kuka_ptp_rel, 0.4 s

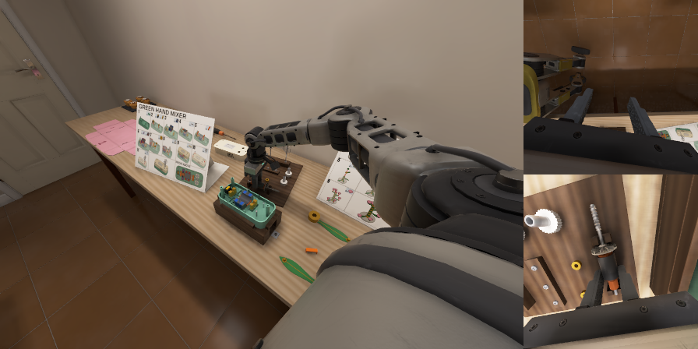R joints 75 49 -99 66 -91 67 -5, 511 -365 41, 0 0 -100, -41 91 0, 25. L joints -24 136 41 124 -50 74 -36, 330 200 344, 0 0 -100, 100 0 0, 60. Torso joints 468. Base. Head -40 42. Camera 104 -53 547, 57 -47 -67, -64 -77 0

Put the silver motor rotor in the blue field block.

R: PTP_REL {A1 8.08, A2 3.79, A3 -1.27, A4 7.07, A5 1.59, A6 6.20, A7 2.56}
R: GRIP(0.4)
L: PTP_REL {A1 0.04, A2 -0.05, A3 -0.01, A4 0.03, A5 0.00, A6 0.02, A7 0.00}
